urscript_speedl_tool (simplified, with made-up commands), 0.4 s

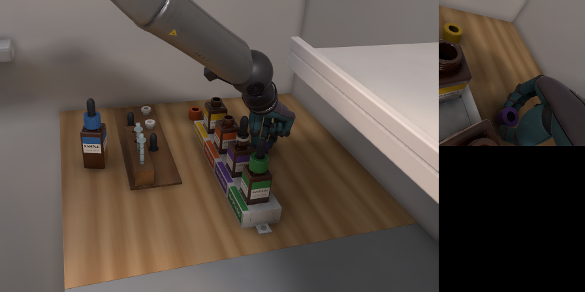R 126 507 821, 0 100 0, 58 0 82, 25, tips 15 25 124, 24 65 125, 6 66 125, -9 40 59, -21 40 53. Base. Camera 534, 4 53 85, 100 -7 0

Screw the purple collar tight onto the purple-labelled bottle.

speedl(in_tool([-0.008, -0.053, -0.199, 0.00, 0.00, -0.12]), a=5)
rq_move(227)
set_thumb([0.000, 0.000, 0.000])
set_index([0.000, 0.000, 0.000])
set_middle([0.000, 0.000, 0.000])
set_ring([-0.002, 0.002, -0.002])
set_little([-0.001, 0.003, -0.003])
set_base([0.000, 0.000, 0.000])
